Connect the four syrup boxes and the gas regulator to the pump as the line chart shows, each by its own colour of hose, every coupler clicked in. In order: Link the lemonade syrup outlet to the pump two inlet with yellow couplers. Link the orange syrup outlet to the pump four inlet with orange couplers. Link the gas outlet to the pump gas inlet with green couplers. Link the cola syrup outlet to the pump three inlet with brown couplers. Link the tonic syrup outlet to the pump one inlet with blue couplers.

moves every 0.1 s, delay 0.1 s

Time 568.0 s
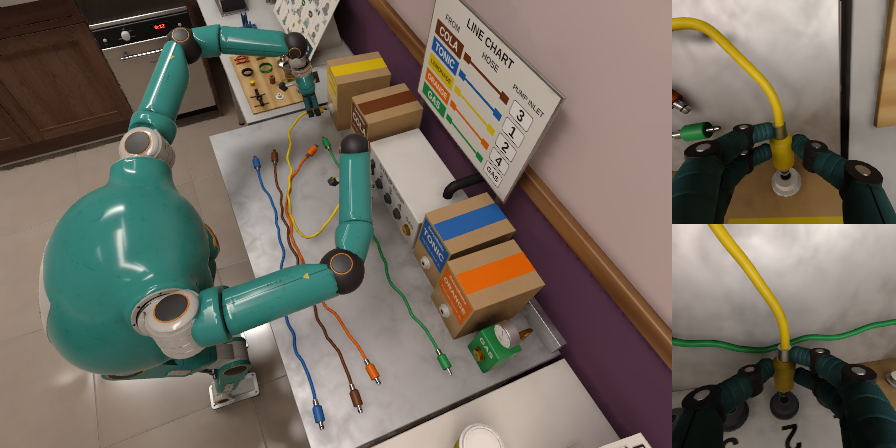C557 R518737434512596525457482589013t500484644i512512646m488515646e502690345 L482736517519598502487500599013t500514645i512484645m488483646e397672503

R509500504 L508499502
R510500504 L510500502
R513500505500500499500t500523489i500480491m500479490 L512500503t500478489i500513495m500525488
R516500506t500526486i500478489m500477489e496496508 L515499503t500475487i500516494m500527487
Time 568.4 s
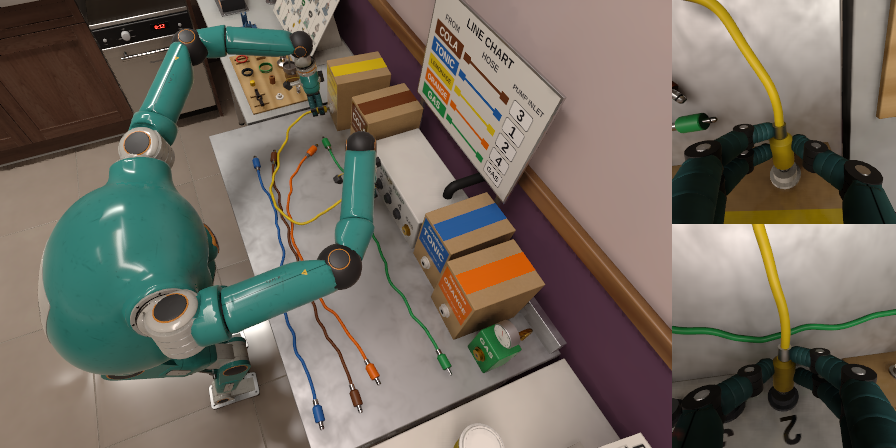C557 R521737435512596525457482589013t500484644i512512646m488515646e501690347 L485736518519598502487500599013t500514645i512484645m488483646e401672502

R517500506t500529484i500475487m500474487 L517499504t500472484i500518492m500530484
R515500505t500531481 L519499505t500471483i500519491
L521499505t500469480i500521490m500527487
L518499504t500469481
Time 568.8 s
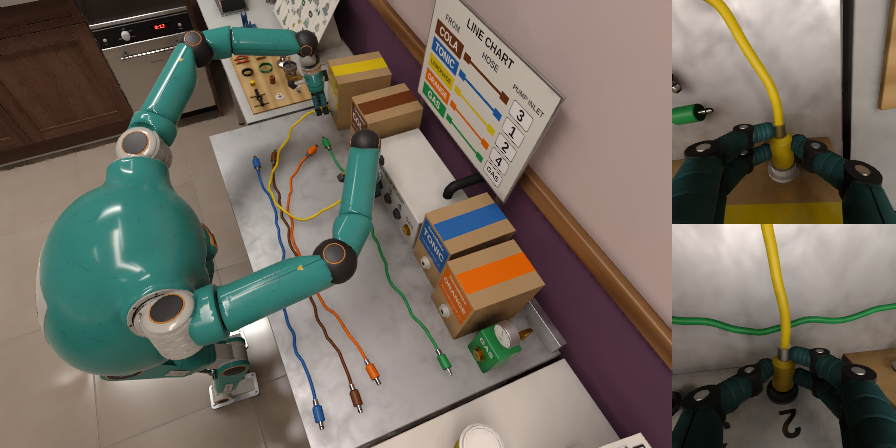C557 R523737436512596525457483588012t500484644i512512645m488514646e500690349 L488736519518598502487500599012t500513644i512484645m488483646e407673501

hold
hold
L512498503
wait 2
R509500502 L509498502
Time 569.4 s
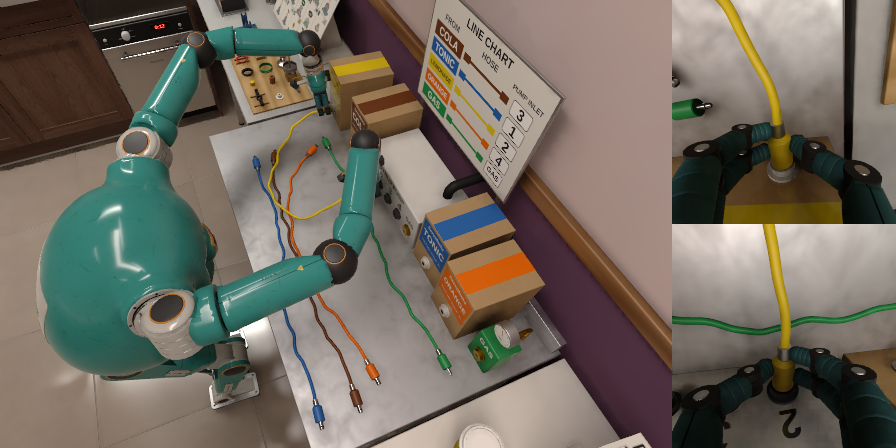C557 R523737436512596525457483588012t500484644i512512645m488514646e500690349 L489736519517598502487500599012t500512644i512483645m488482646e407673501

R505500501 L505499501
R500499500 L502499500
R497499499 L499499499
R497499499 L499499499
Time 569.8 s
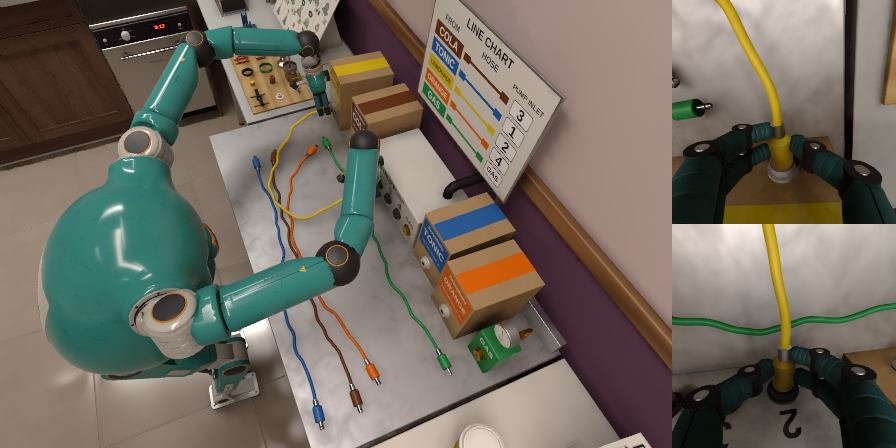C557 R522737435513596525457482589012t500484644i512512645m488515646e501689347 L488737519519598502487500599012t500512644i512483645m488482646e405673502

hold
hold
R499499500t500517493i500487495m500486495 L501499500t500484492i500511496m500515495
R500499500t500499500i500499500m500499500 L502499500t500499500i500501500m500501500
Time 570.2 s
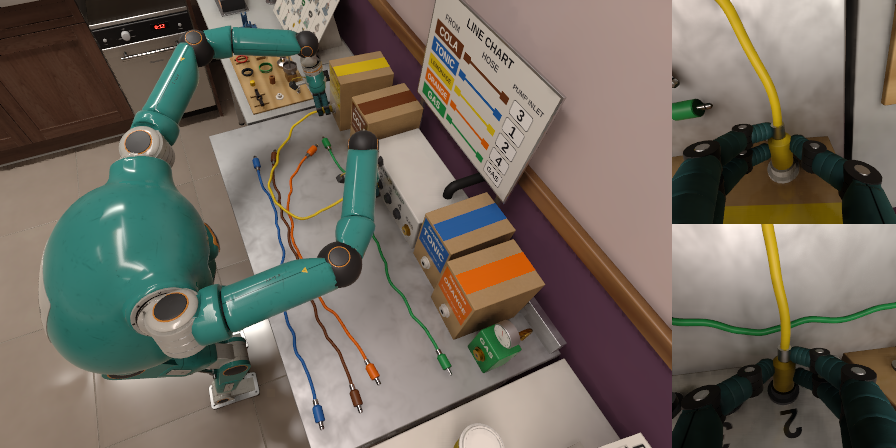C557 R522737435513596526457482589013t500484644i512512646m488515646e501689347 L488736519519598502487500599013t500513644i512483645m488482646e404673502

Rt500499500i500501500m500501500 L502499500t500502500i500499500m500499500
R500498500t500498500i500503500m500503500 Lt500502500i500497500m500497500
R497490499500502501500t500498499i500504499m500504499 L500495500t500503500i500497500m500497500
R493480495499504501500t500496500i500508500m500506500 L497490499500499500500i500496500m500496500
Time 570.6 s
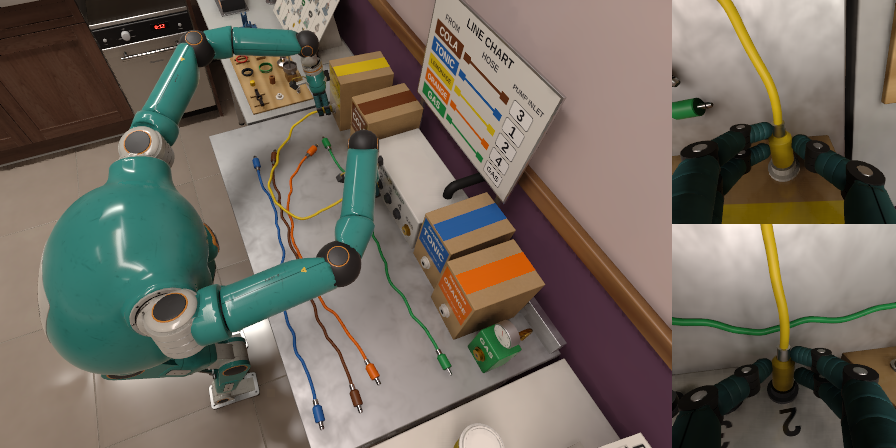C557 R521733435513596525459482589019t500480644i512515646m488518646e501689347 L489735518519598502487500599020t500517644i512480645m488479647e405672502

R491475483498509500500t500495500 L493484498500498500500t500502500i500498500m500498500
R491476470498514500500t500497501i500506501 L492480496501497500500t500505500
R494483458498516501500e509487466 L492480490501494500500t500505501i500500501
R498490452498517502500e508489460 L492482485500492500500t500505501i500499501e490490499
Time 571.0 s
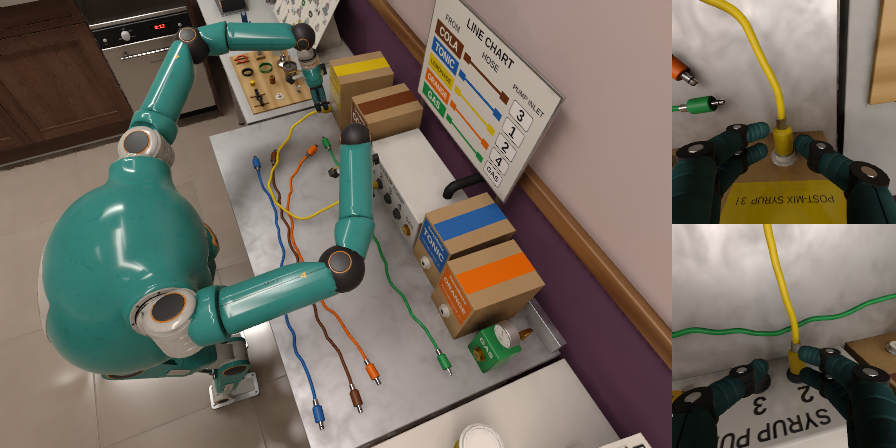C557 R518725420517597520479484596028t500476645i512522646m488522646e503683338 L485727515519598505480500598026t500521645i512478646m488477647e401670502

R499493449498518502500m500501500 L492486483500490501500
R498492449498518501500i500501500 L495489481500489500500t500502500
R498496448497519501500t500499500 L494495480500489501500
R499494450497518501500 L495493481500489500500t500501500i500499500
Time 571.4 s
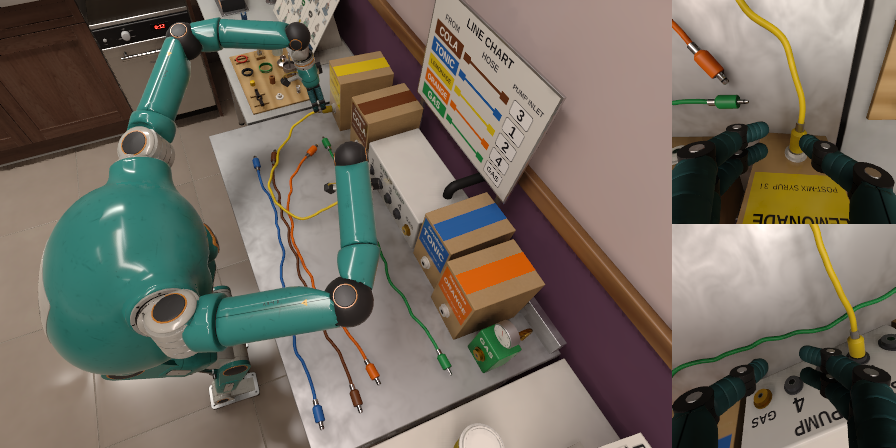C557 R518722401520597513503486599029t500476645i512523646m488523647e505680320 L483723508519598507466499594029t500523645i512478646m488477647e398667501

R499496449497518502500 L495494481500489500500
R499497448497518502500e496494461 L495496481500489500500
R499498448497518502500e492493459 L495497480500489500500
R499500448497518501500e490494459 L495499480500489500500
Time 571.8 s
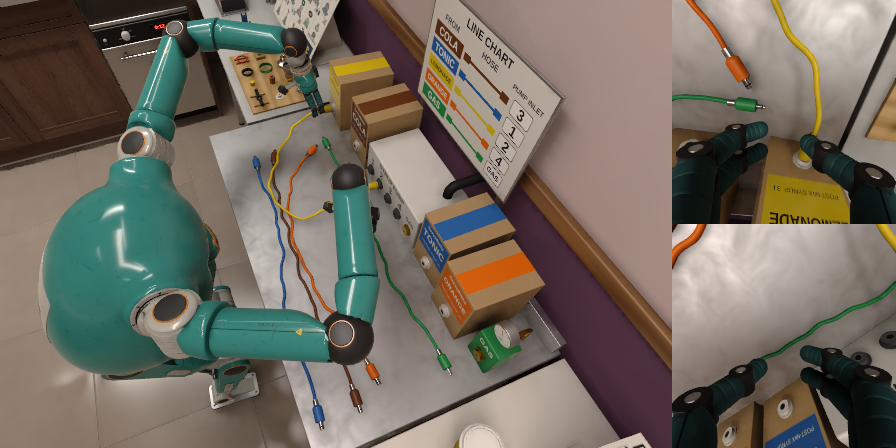C557 R518720378521598504530490595030t500476645i512523646m488523647e503678302 L481721499518598510450500587029t500524645i512477646m488477647e396665501

R499502448497518501500 L495501480500489500500
R499502448498518501500 L495502480500489500500
R499503449498517502500 L495504479500489500500
R499504448497517502500 L495505479500489500500
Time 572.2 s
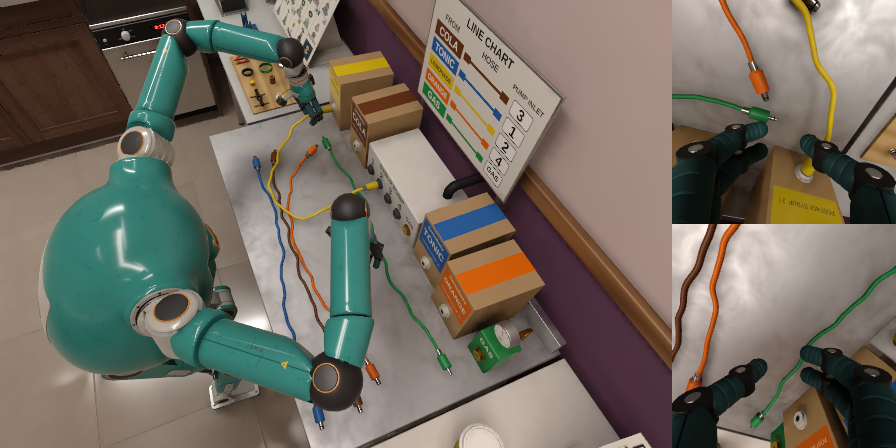C557 R517721355519598496554493584030t500476645i512523646m488523647e497677284 L479722490516598513437500577029t500524645i512477646m488477647e397664501

R499506448497517501500 L495507479500489500500
R499507449498517501500 L495508479500489500500
R499507449498517501500 L495509480500489500500
R499507449497517501500 L495510481500490500500e507497497
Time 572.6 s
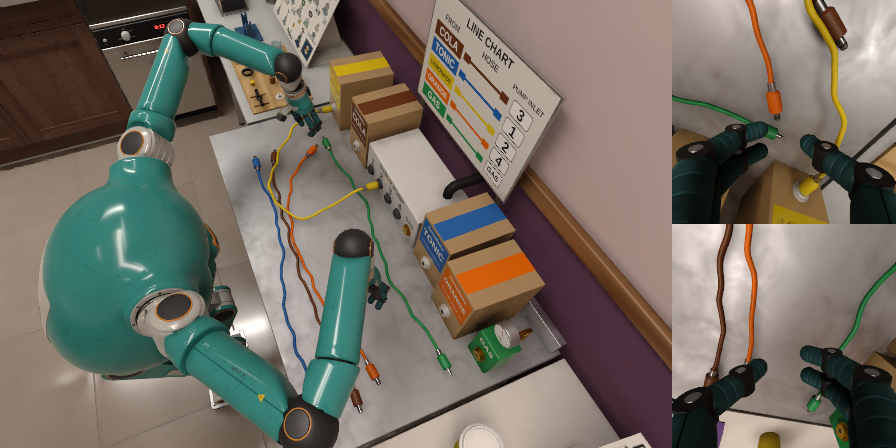C557 R517724332515598488574497567030t500476645i512523646m488523647e486676267 L477725481514598516424500565029t500524645i512477646m488477647e399664500

R499509452497517501500 L496514486500492501500e507497497
R499512457498516501500 L498516491500493500500
R500517473498512501500 L499515496
R500519490499508501500 L499512499499498500500
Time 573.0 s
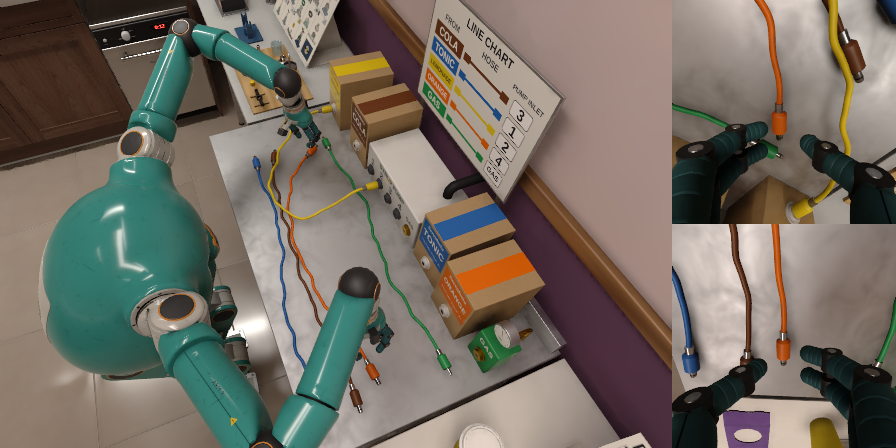C557 R516730314511598482587500548030t500476645i512523646m488523647e476675258 L476731477513598518418500558029t500524645i512477646m488477647e402663499

R500513499499504500500
L501502501
hold
hold
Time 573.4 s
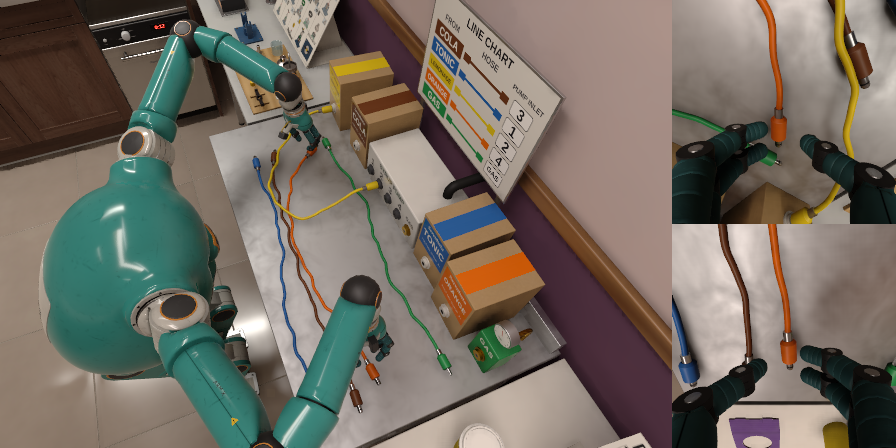C557 R516733313510598481589500545030t500476645i512523646m488523647e477676258 L476733477513598517418501557029t500524645i512477646m488477647e402664499

R503509499501499500500 L504509501500499500500
R506519497 L507519502500498501500
R506524496500499500500 L507523503
R505524496500498500500 L506523503
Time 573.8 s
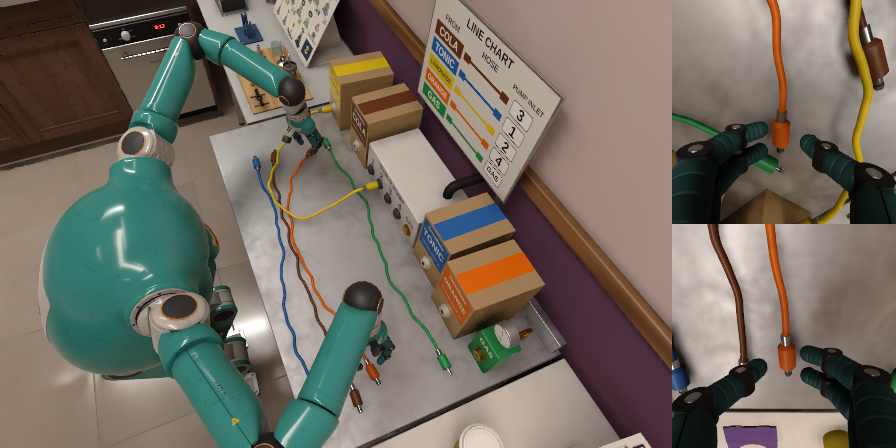C557 R518740312510598481589500546030t500476645i512523646m488523647e477677257 L478740478511598517417500556029t500524645i512477646m488477647e406666499

R503521496 L504521504
R502517497 L502517503
R501510499 L501509502
L500503501501499500500
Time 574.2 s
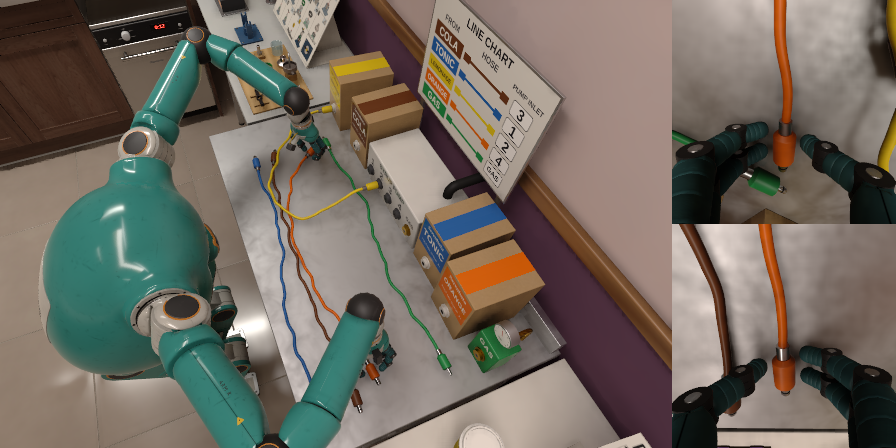C557 R519746311511598482588499547030t500476645i512522645m488523647e477679257 L479746479512598517417500556029t500524645i512478646m488477647e408669499

Li500499501
Rt500504500i500498501m500496500 Lt500496500i500502501m500505499
Rm500495500 Li500503501m500506500
R499503499t500504500i500498501 Lt500495500
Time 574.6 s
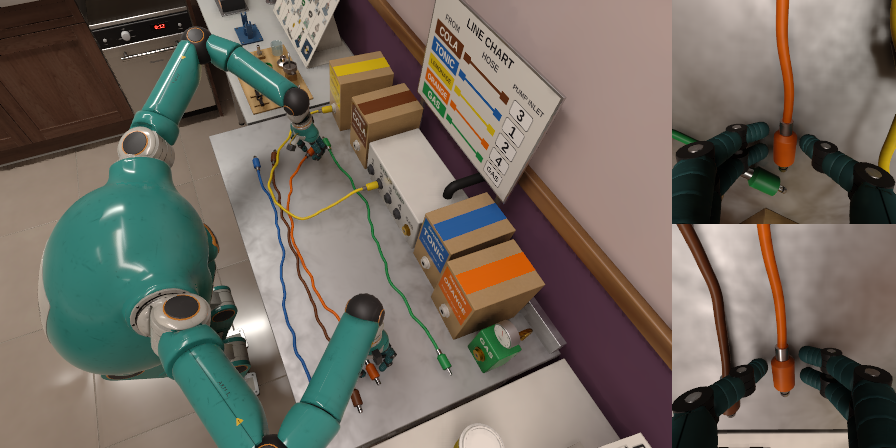C557 R520746311511598482588499547025t500479645i512521645m488520647e477678257 L479746479512598517416500555023t500521645i512479646m488481647e408669499

Rt500504500i500497501m500495500 Lt500495500i500503501m500505500
Rt500504500m500495500 L499503501t500495500i500503501m500505500
Rt500504500m500495500 Lt500501500i500504501m500501500
Rt500505498i500497499m500496498
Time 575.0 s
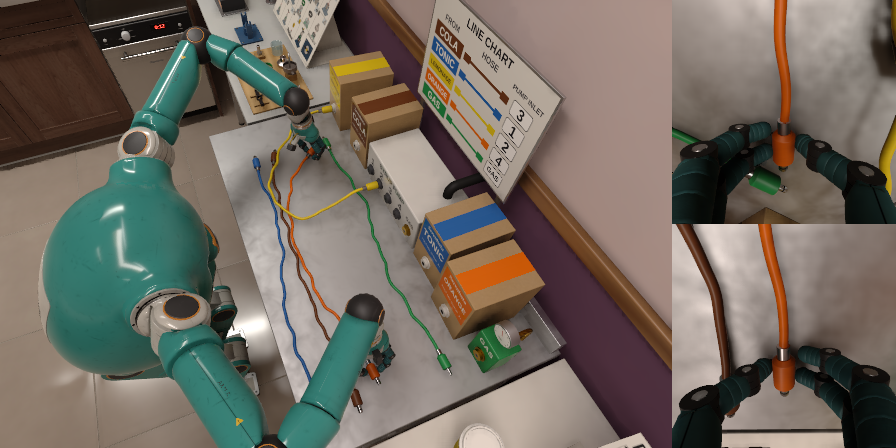C557 R520746311511598483588498547020t500482646i512521646m488517647e477678257 L480746479512598517416501555020t500519646i512481646m488483647e408669499

Rt500518492i500487496m500486494 Li500504500
Rt500529484i500477491m500477489 Li500505500
Rt500530482i500477491m500473486
Rt500529483m500470486 Li500505500
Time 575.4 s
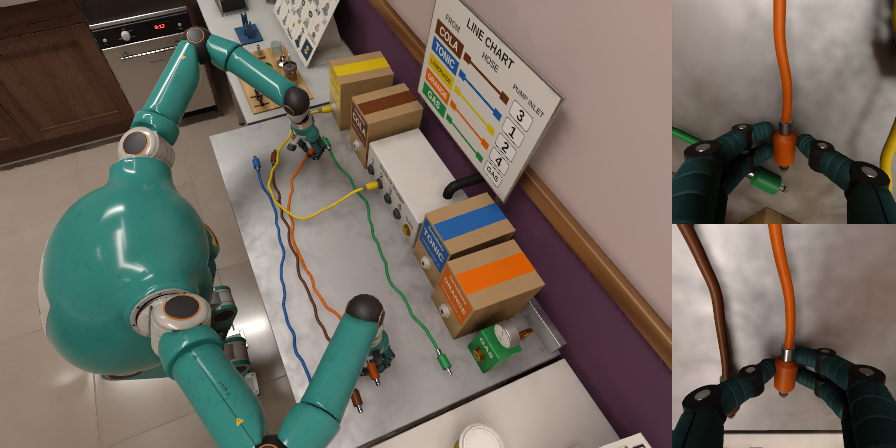C557 R519747311511598482588499547013t500486643i512515644m488517646e477679257 L480746479512598517416501555020t500520646i512484646m488483647e408669499

Rm500470485
Li500504501
Rt500528484 Li500499500m500502499
Lt500486495i500509497m500511496
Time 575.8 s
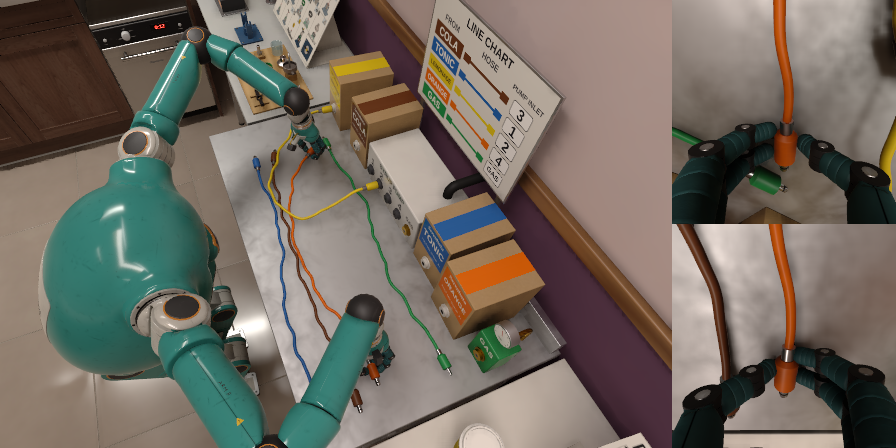C557 R519747311511598482588499547013t500486643i512515644m488517646e477679257 L480746479512598518416501555019t500521646i512485647m488483647e408669499

Lt500474488i500518492m500521491
Lt500466481i500526487m500527487
Lt500469482i500525488
Lm500527487
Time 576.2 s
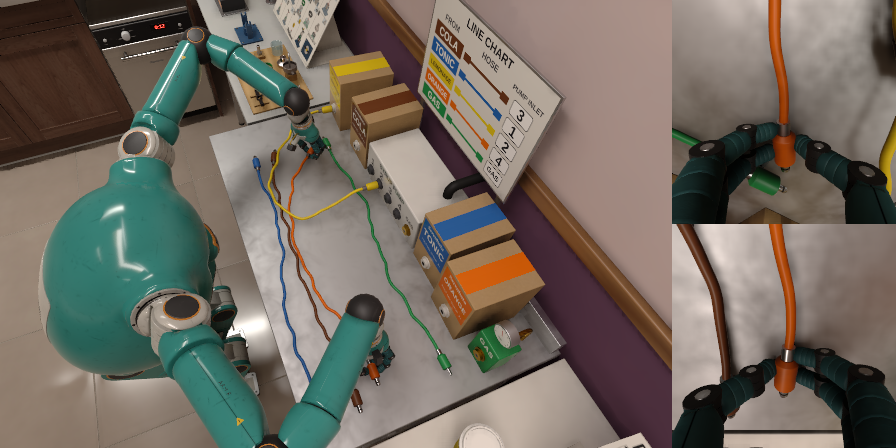C557 R519747311511598482588499547013t500486643i512515644m488517646e477679257 L479746479512598518416500555013t500516644i512487645m488485646e408669499

hold
Li500525488
R499500500500500501500 L499501500
R498491502500498501500 L498494498500501500500
R498479505500496500500 L497485496500502500500e497492498
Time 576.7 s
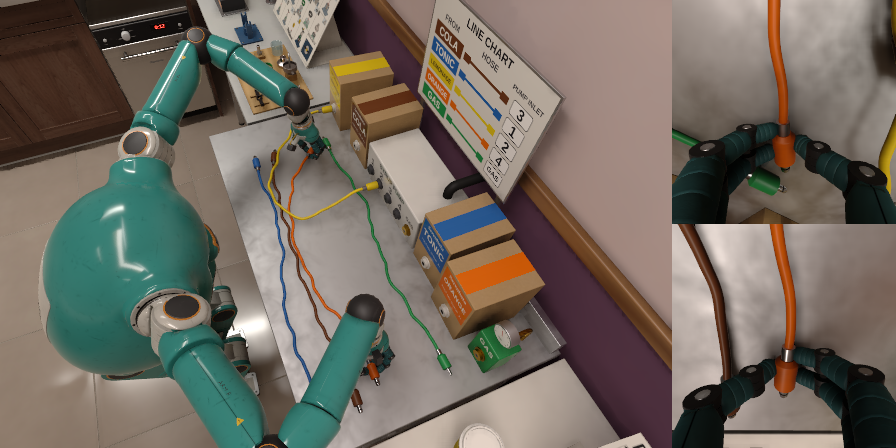C557 R519745312510598482587500548013t500486643i512515644m488517646e477678257 L479745479512598518417500555013t500516644i512487645m488486646e407669499

R501469508500491500500t500523488i500485494m500473487 L499475491499503500500t500475487i500521491m500523489e497488497
R503466509500486500500t500519491i500488496m500477489 L502470485499505500500t500479491i500517493m500520492e501488495
R507469510500483500500 L509471477499506499500t500479490
R509474509499481501500m500477490e504494505 L514474470499507499500i500518492
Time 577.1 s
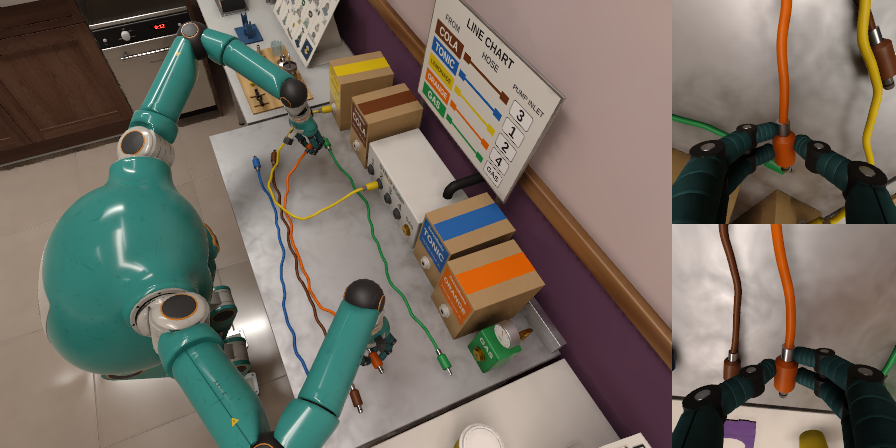C557 R520732315514598485577499564013t500485644i512516645m488517646e477676258 L481734472514598516421501561013t500517644i512487646m488486646e408663497

R510475508499481500500 L516475467498508499500
R510476509500481500500 L517476467498509498500
R509479508500482500500 L517477467498509498500
R509480508500482500500 L517478465498509498500e519488484
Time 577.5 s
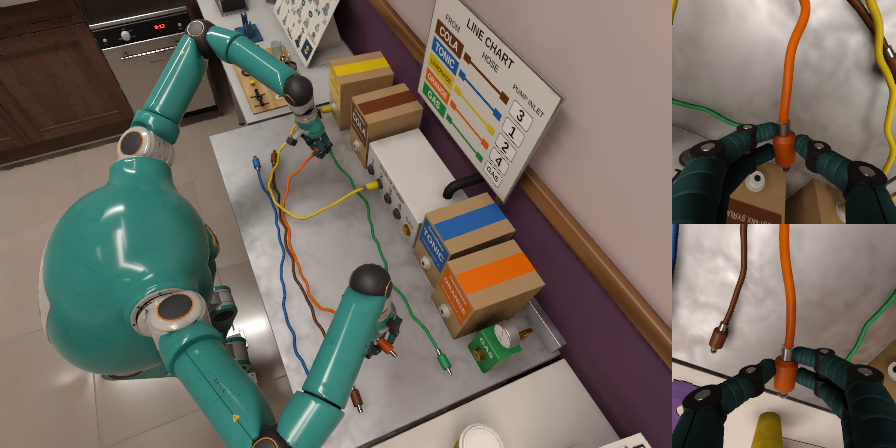C557 R525720320518598489552500585013t500485644i512515645m488517646e479674261 L489722455518598510430505572013t500517644i512487646m488486646e416659492

R510484509500481500500 L518482464498509498500e521489482
R510489509500481500500 L519486463498509498500e523492481
R510493508500481500500 L520490462498510498500e524495480
R510497508500482500500 L520494461498510498500
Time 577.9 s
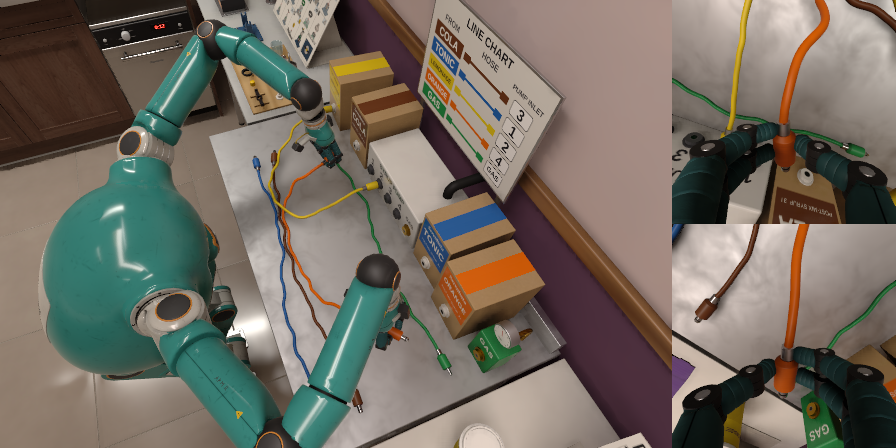C557 R529716323519598494529500596013t500485644i512515645m488517646e481674263 L497716441522597506440509580013t500517644i512487646m488486646e426655484

R510501508500481499500 L520501461498510498500
R510504508500481499500 L520506462498510498500
R510509509500481500500 L520511462498510498500e524505479
R510512509500482500500 L519514463498509498500e523506478
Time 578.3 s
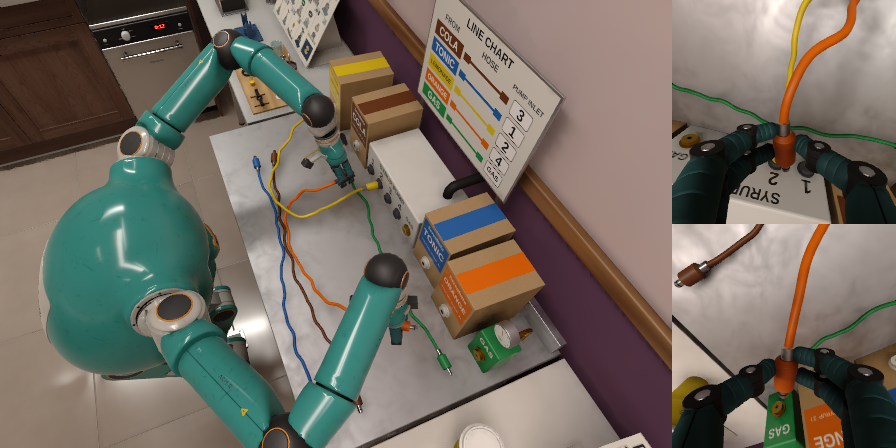C557 R534718327520598500501500600013t500485644i512515645m488517646e483675264 L506718424524597500453512588013t500517644i512487646m488486646e437657474

R510515508500482500500 L519516464498509498500e523509478
R510516508500481500500 L519517465498509498500e521511479
R511517508500481499500 L519519470498508498500
R512519509500482499500 L519522477498507498500t500477489i500519492m500521490
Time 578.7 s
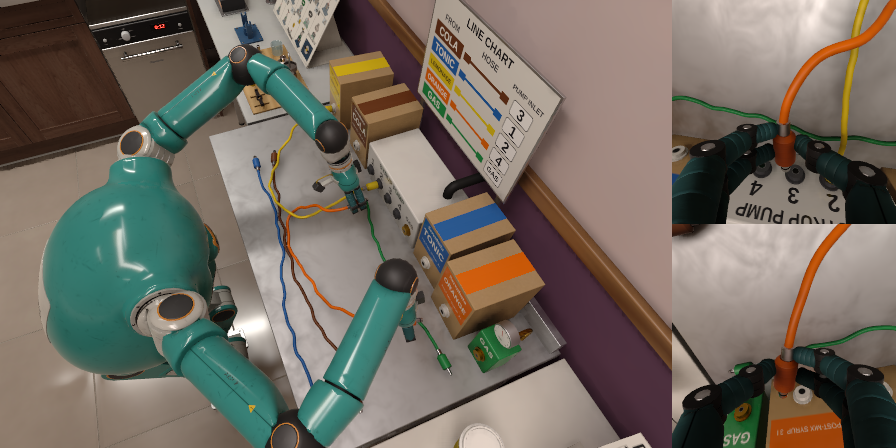C557 R538725331520598505472500596013t500485644i512515645m488517646e486678266 L514726409526596494466515593013t500517644i512487646m488486646e447662465

R515522509500485500500 L519521488498505498500t500478489i500518492
R518525508500489500500 L516521498499503499500t500477489i500519492
R517524507500493500500 L513519503499502499500t500478489i500518492
R513519505501496500500 L511515504t500479490m500520491
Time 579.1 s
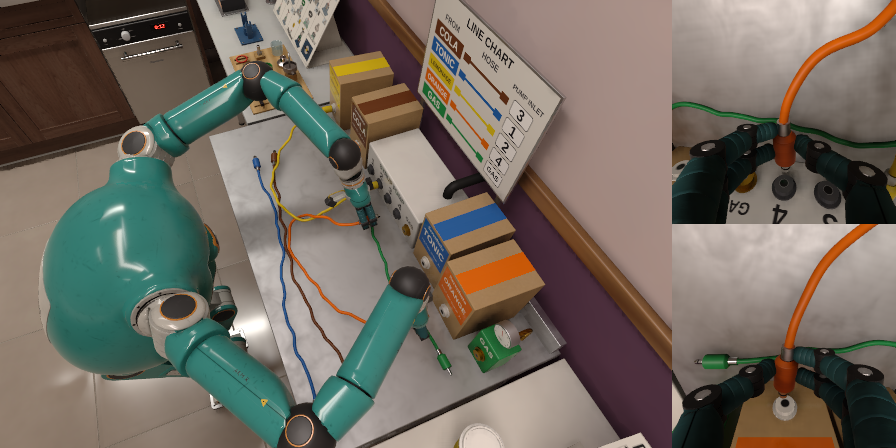C557 R545735335518598509456500590013t500485644i512515645m488517646e490682270 L522735406527596491471517594013t500517644i512487646m488486646e451669462

R507510503 L506508502500501500500
R502503500t500519491m500476489
hold
hold
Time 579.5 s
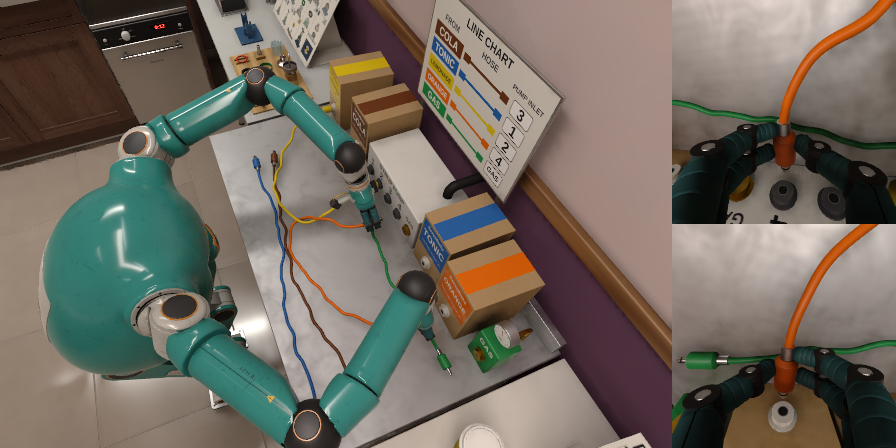C557 R547738335518598510455499589013t500485644i512515645m488516646e491684270 L523737407527596491472517595013t500517644i512487646m488486646e452671461

R507499503499498500500 L507499501500499500500
R514498506499497501500 L513497502
R514499506 L515498503499499501500
R510499505 L513498503e504501492
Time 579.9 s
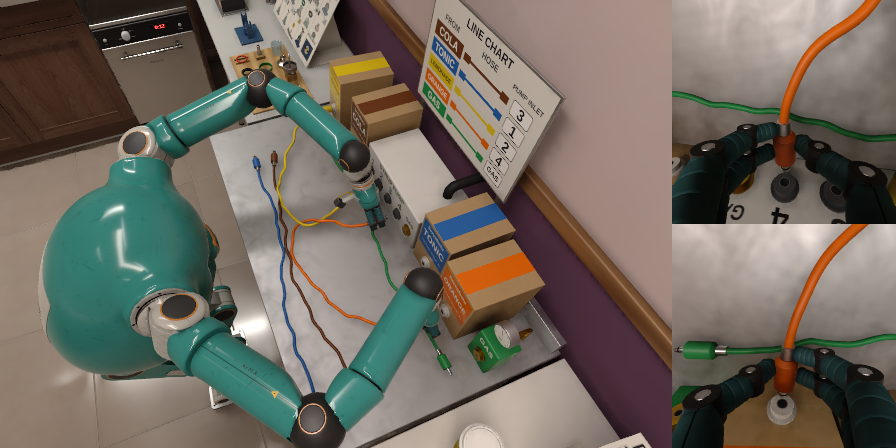C557 R551737337517598509452500588013t500485644i512515645m488516646e493685274 L528736408527596490471517594013t500517644i512487646m488486646e454672459

R509499504 L510498503
R509499503 L508498503
R512500504 L508501503
R515500506t500521490i500487495m500475488 L509500503
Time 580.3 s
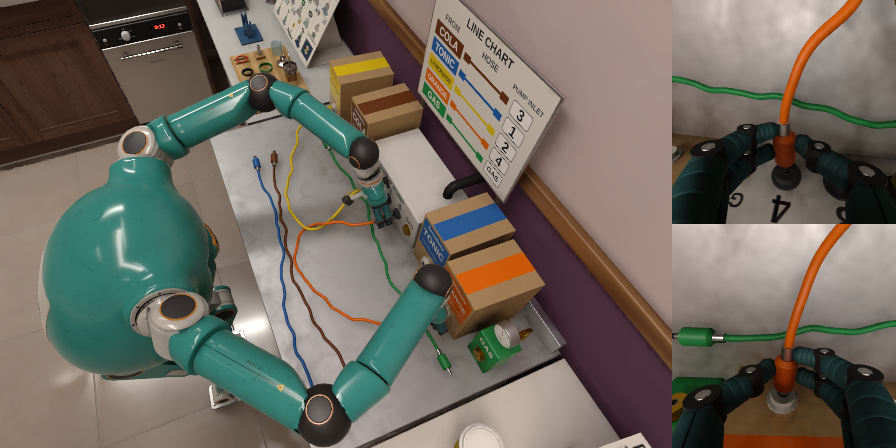C557 R555737339517598509452500588013t500485644i512515645m488516646e496686278 L532736409526596490471517594013t500517644i512487646m488486646e455673457

R516500506t500524488i500484494m500473486e508499514 L511500504
R520499507t500527486i500481493m500470485 L513500505t500477490i500519492m500521490
R522500508501500498500t500529482i500479490m500473487 L516501506t500474487i500521490m500524488
R522500509 L517501506t500471484i500524488m500526486
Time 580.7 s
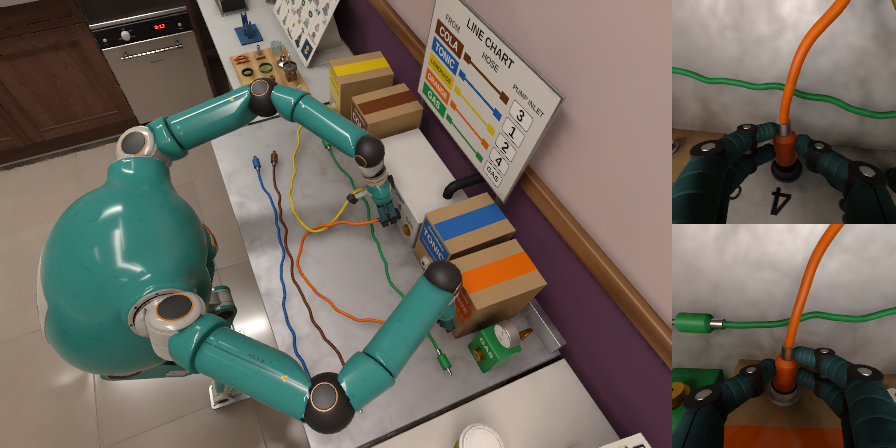C557 R560737340516598509452500588013t500486644i512516645m488516646e498686283 L534736410525596490471517594013t500517645i512487646m488486646e456675454

R516500507 L515500506t500468481m500525487
hold
hold
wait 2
R507500503 L508499503
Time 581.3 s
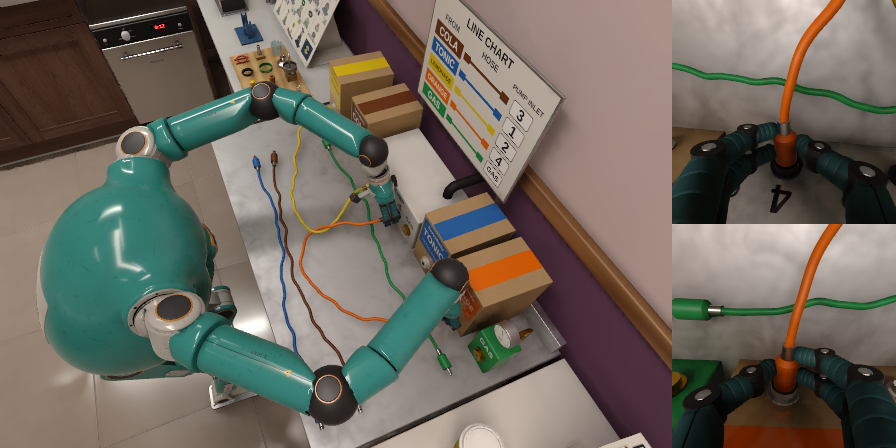C557 R562737341516598509452500588013t500486643i512516645m488517646e499686285 L535736410525596490471517594013t500517644i512487645m488487646e457676453

R503500502 L505499502
R500500501 L501500500
R497500499 L498500499
L498499499
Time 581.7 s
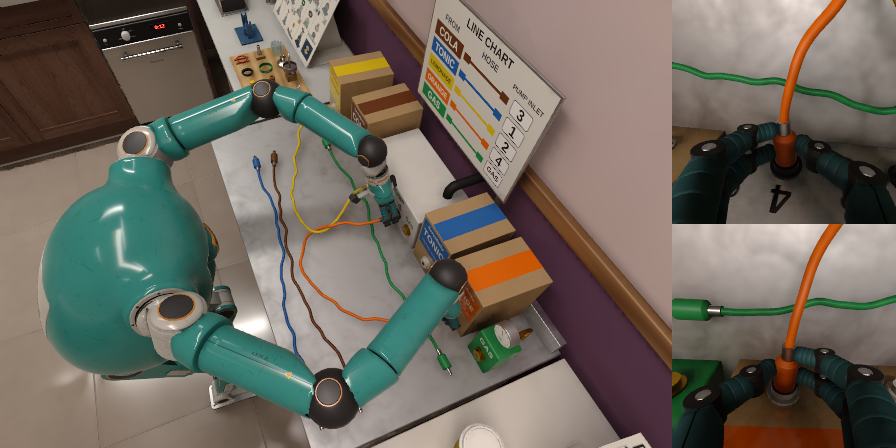C557 R561737341517598510452500588013t500486643i512515644m488517646e498686282 L535736410526596491471517594013t500517644i512487645m488486646e456675455

Rt500527485i500481492m500474488 L498499499
R498499500t500524487i500483493m500477490
Rm500476490
Rt500527484i500480492m500474488
Rt500529483i500479491m500472487
Rt500523488i500484494m500478491 Lt500476488i500518492m500520491
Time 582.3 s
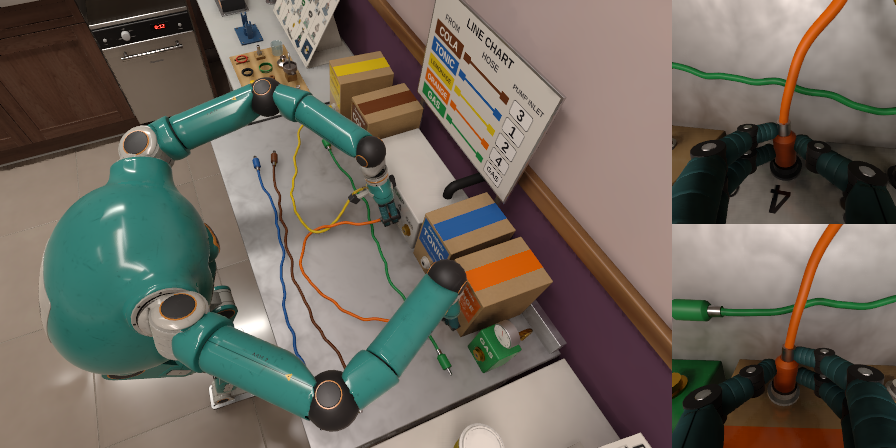C557 R561737341517598510452500588013t500486643i512515645m488517646e498686282 L535736410527596491471517594013t500517644i512487645m488486646e456674455

R499500500t500508497i500494498m500492498 L500499499t500491497i500507498m500507498
R500500501t500499500i500501500m500501500 L501499500t500501500i500499500m500499500
Rt500498500i500502500m500502500 Lt500502500i500498500m500498500
R500499500t500497500i500503500m500503500 L500499500t500502500i500497500m500497500
R497490498500502500500i500503500m500503500 L497491499500498500500t500503500i500496500m500496500
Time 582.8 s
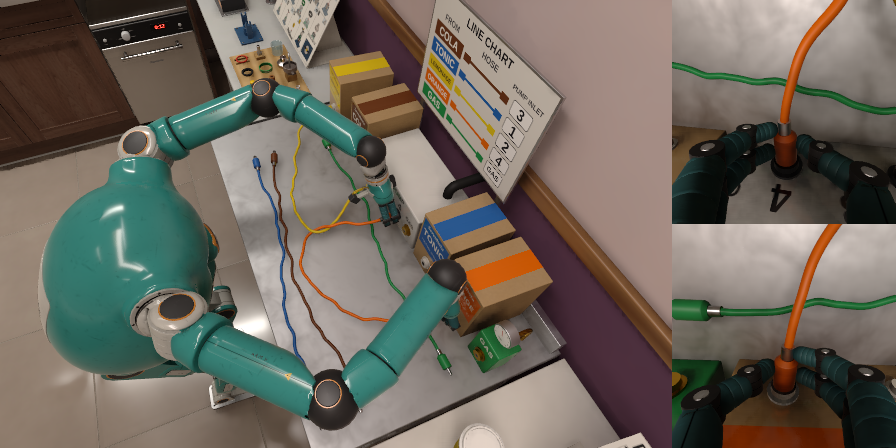C557 R561737341517598510452500588018t500483644i512517645m488519647e498686283 L535736410526596490471517594018t500520645i512485646m488484646e456675455

R493481497500504500500t500498500i500503500 L493481499500496500500t500505500i500492500m500494500e497485500
R490475495500509500500t500497500m500503499 L487475503501491501500m500494500e492478503
R489475492500513500500t500496501i500502501m500502500 L482476510501487502500t500502500
R490483490500516500500t500496501i500502501 L479484519501484502500
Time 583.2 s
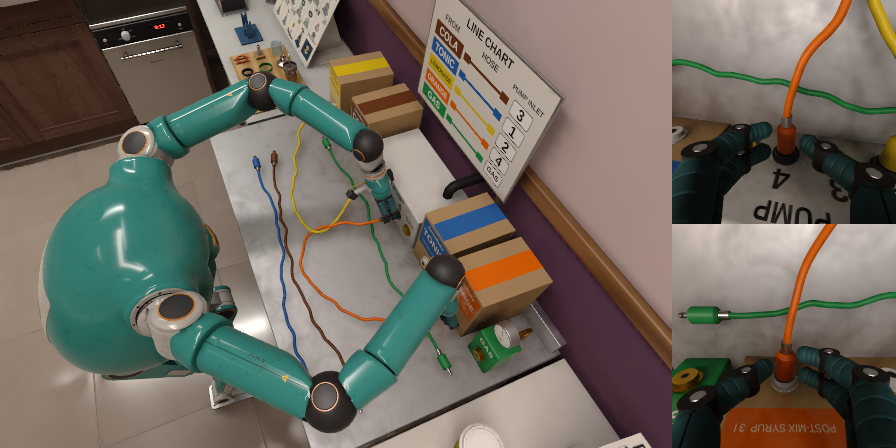C557 R558729339518598508461500592023t500480644i512520645m488522646e496682280 L531728411527596494462517591029t500525645i512479646m488479646e453667457

R492490491500518500500t500497501i500502501 L479491524501483502500
R493494491500518500500 L480495526501483503500
R494494490500517500500i500501501 L480494526501483503500
R494494489500517500500e496493495 L480494525501483502500e484488516
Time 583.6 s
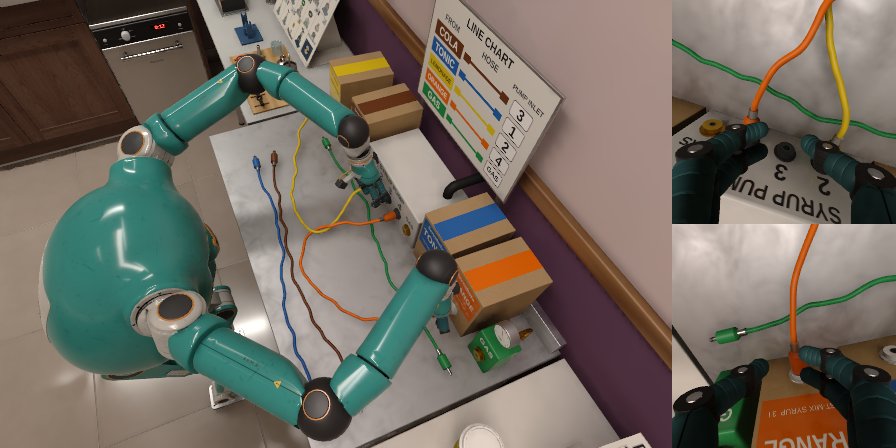C557 R555724335520598503487500599028t500477645i512522646m488523647e494680277 L522723422524597501439514578030t500524645i512477646m488477646e446662466

R494494491500518500500e496493496 L480495525501483502500e484487514
R494495491500518500500t500499500 L480496526501482502500
R496496490500518501500 L482497527501482503500
R498497491500517500500 L483497528501483503500
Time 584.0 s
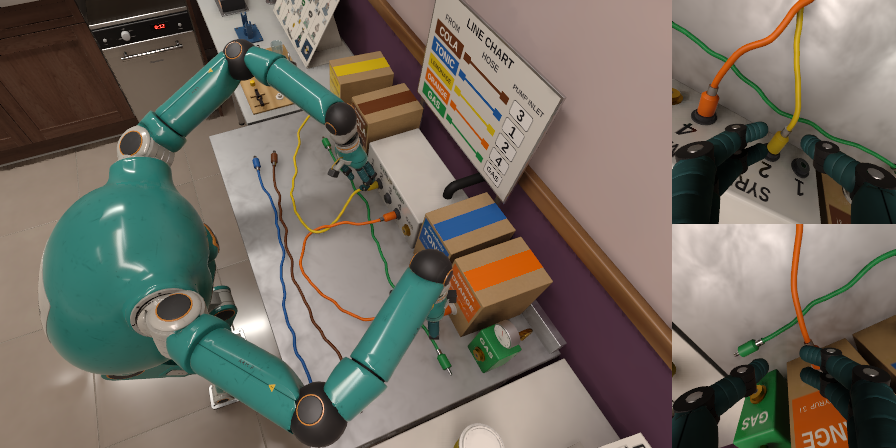C557 R552722330520598497514500599029t500477645i512523647m488523647e493678275 L513721433521598508420512559030t500524645i512477646m488477646e439658472

R499498492499517500500 L484498528501483502500
R499499493499517500500 L485500529501483502500
R501501494500518500500 L486501530501483502500e487496511
R503502494500518500500 L488502531501483502500e488497510
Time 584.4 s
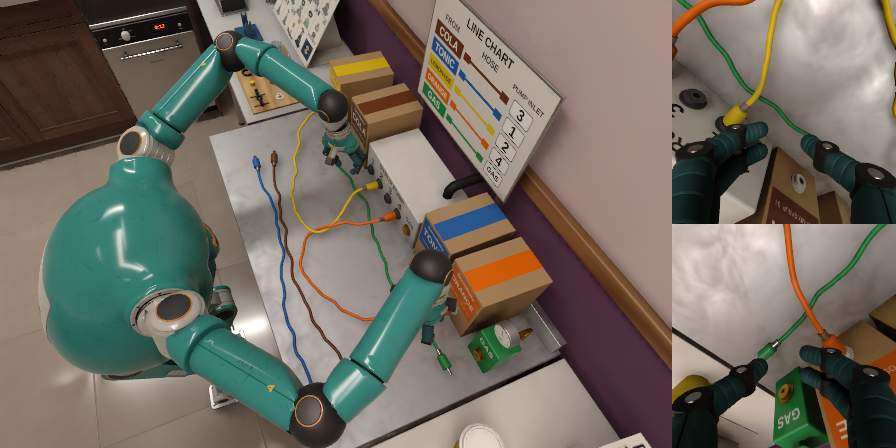C557 R552721327519598492539500592029t500476645i512523647m488523647e493678276 L505721446515598514407509537030t500524645i512477646m488477646e433656478

R504503494500517500500 L489502530501482502500e489500510
R506505494500517500500 L490504531501482503500e490502510
R507505494500518500500 L491505532501483502500e491502509
R508506495500518500500 L492506533501483502500e491503509
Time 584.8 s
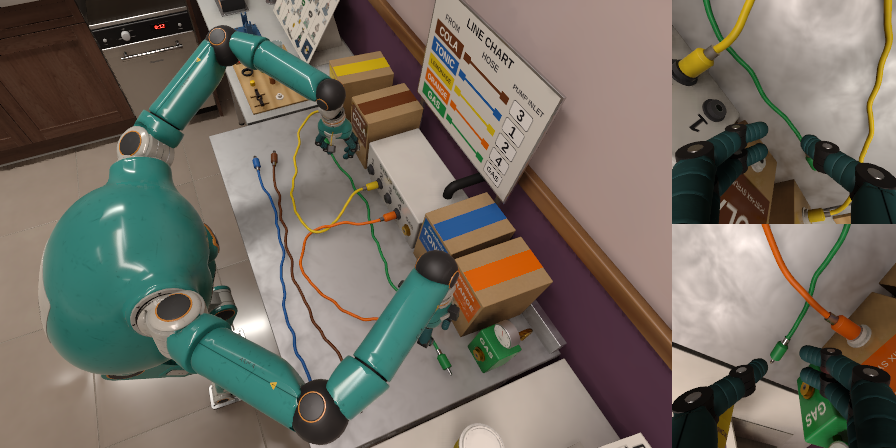C557 R554722324516598487563500578029t500476645i512523647m488523647e494678278 L500722460507598518401506511030t500524645i512477646m488477646e429657482

R509507496500517500500 L492506534500483502500e492505509
R509507495500517500500 L492506534500483502500e493504508
R509508495500517500500 L492507533501483502500
R508510496499517499500 L493509530501483502500
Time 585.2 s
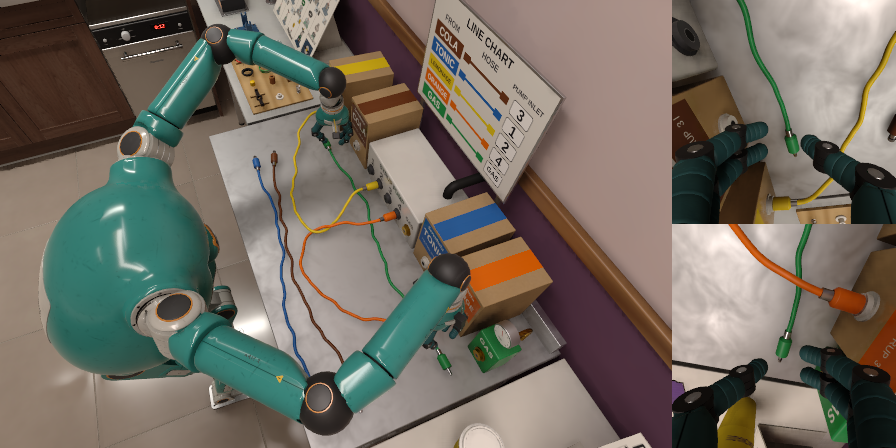C557 R558725322512598483581500559029t500476645i512523647m488523647e497680281 L496725475500598519401503485030t500524645i512477646m488477646e425659486

R507513497499516499500 L494513526501484502500
R505516498500512500500 L497516516501488502500
R502518499500508500500 L499518506501492501500
R500512500500504500500 L501512500
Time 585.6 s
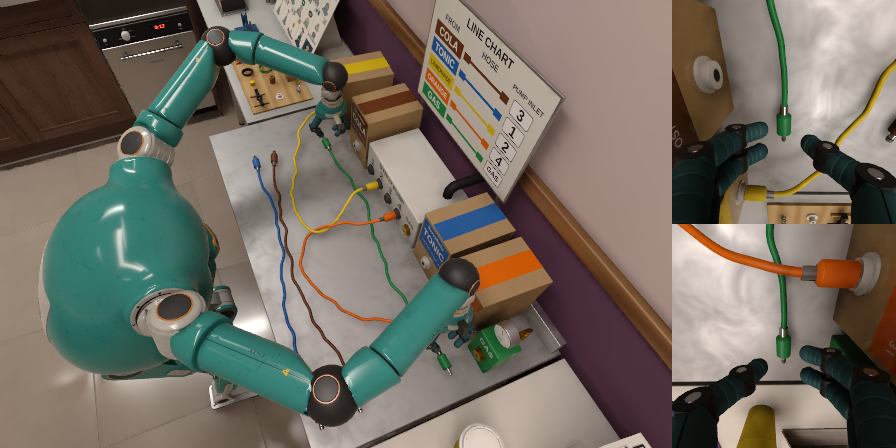C557 R560733320508598480592500539029t500476645i512523647m488523647e498683284 L494732484493598519407500463030t500524645i512477646m488477646e426662487

hold
L500500500500500500500
hold
R501502499 L500501500
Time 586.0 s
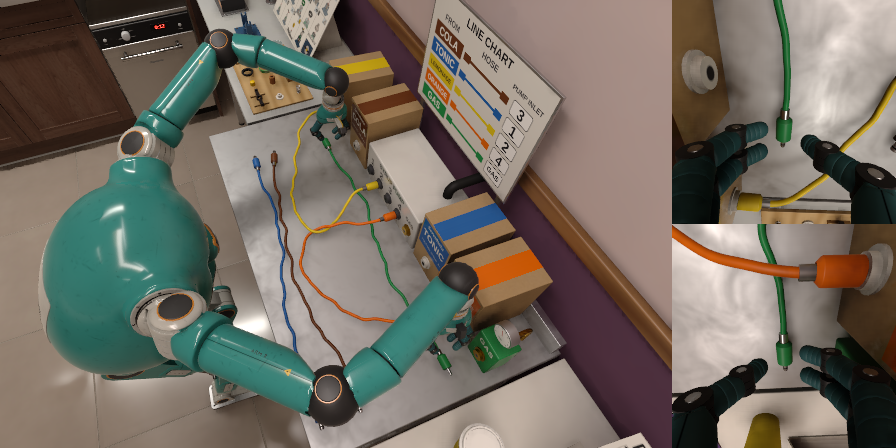C557 R560734320508598480592500538029t500476645i512523647m488523647e498683284 L494733484492598519407500463030t500524645i512477646m488477646e426663487

R501510497 L498509502
R502518494e498503495 L497518505
R503523494501500499500 L497522507e501507503
R502523495 L498522506
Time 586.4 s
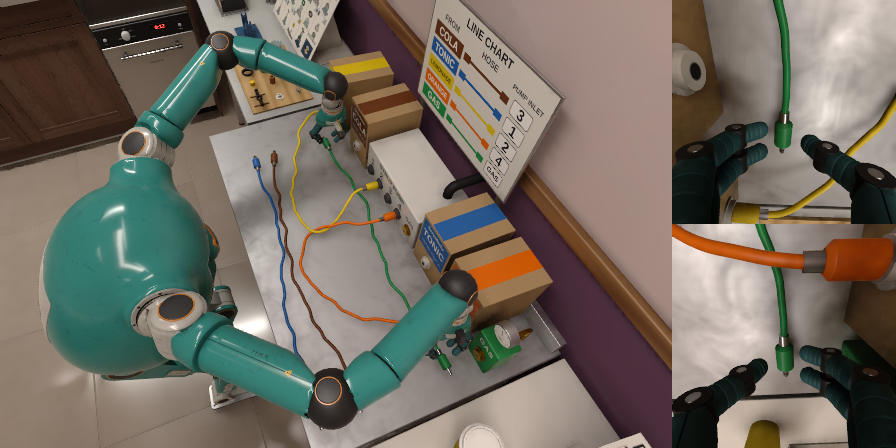C557 R561741318508598481592500538029t500476645i512523647m488523647e498685282 L493740486492598519407500463030t500524645i512477646m488477646e426666489

R502520495 L499519504
R501517496 L498518503
R501509499 L499509502
Ri500501500 Li500500501
